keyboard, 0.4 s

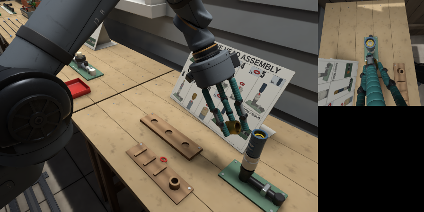R 197 384 431, 40 85 -33, -19 -27 -94, 42. Base. Camera 557, -1 59 81, 100 2 0

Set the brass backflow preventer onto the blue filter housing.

> d18 r50 s18 k14 l18 x8
